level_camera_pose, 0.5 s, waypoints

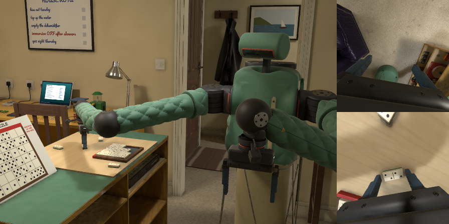R -464 620 1893, 0 100 0, -32 0 95, 66. L 214 410 855, 0 100 0, -93 0 36, 110. Base. Camera 652, 0 22 98, 100 -1 0
R384655723500600500468500595066 L553603464500600500407500536110 B500500500

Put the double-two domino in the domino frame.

R384654723500600500469500595047 L554603464
